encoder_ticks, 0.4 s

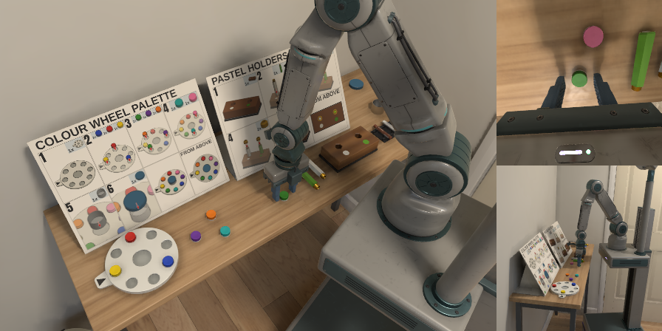R joints -15 32 -2 141 8 8 23, 365 73 26, -1 0 -100, -30 -95 0, 44. Torso joints 580. Base. Camera -2 668 893, 43 -52 -74, -77 -64 0
1874,2415,2025,3649,2143,2135,2309,44,580,0,0,2048

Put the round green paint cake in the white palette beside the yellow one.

1876,2423,2028,3648,2144,2126,2308,44,580,0,0,2048
